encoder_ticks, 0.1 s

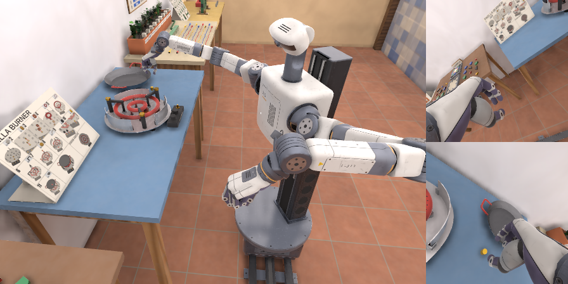R joints 72 77 -50 60 67 -71 13, 538 -722 132, 0 1 -100, 83 -55 0, 21, tips 15 22 124, 15 73 126, 6 43 74, -10 40 66, -21 39 59. L joints 32 114 -17 116 117 -58 -2, 420 410 223, 0 -1 -100, -94 33 -1, 16, tips 15 -31 124, 24 -62 125, 6 -62 125, -10 -40 66, -21 -39 59. Torso joints 557. Base. Camera 632 846 819, -23 -74 -63, -95 30 -1
2862,2924,1475,2732,2813,1244,2201,21,15,22,124,15,73,126,6,43,74,-10,40,66,-21,39,59,2407,3341,1854,3371,3380,1388,2021,16,15,-31,124,24,-62,125,6,-62,125,-10,-40,66,-21,-39,59,557,0,0,2048

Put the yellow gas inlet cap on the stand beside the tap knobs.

2817,2902,1465,2675,2795,1312,2232,21,15,22,124,15,73,126,6,43,74,-10,40,65,-21,39,59,2409,3342,1852,3371,3381,1388,2020,16,15,-31,124,25,-62,125,6,-62,125,-10,-40,66,-21,-40,60,557,0,0,2048
